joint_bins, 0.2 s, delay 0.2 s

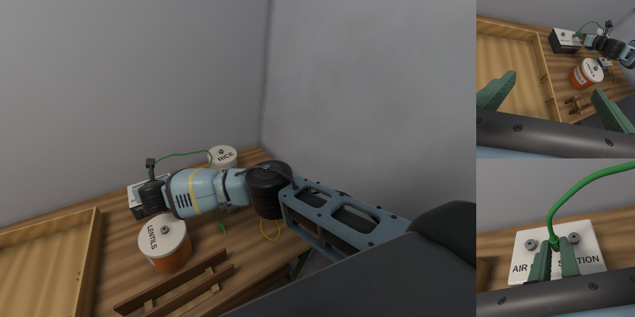R joints 80 -6 -101 56 -163 51 86, 640 101 140, 84 17 -51, 20 -98 1, 13. L joints -25 37 65 135 -81 80 -9, 270 433 308, 73 -46 -51, -36 -89 30, 110. Torso joints 520. Base. Head -20 39. Camera 88 -29 635, 73 -27 -63, -34 -94 0

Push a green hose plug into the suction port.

133 125 115 115 139 114 131 0 128 128 128 128 128 128 128 255 128 128 128 128 128 128
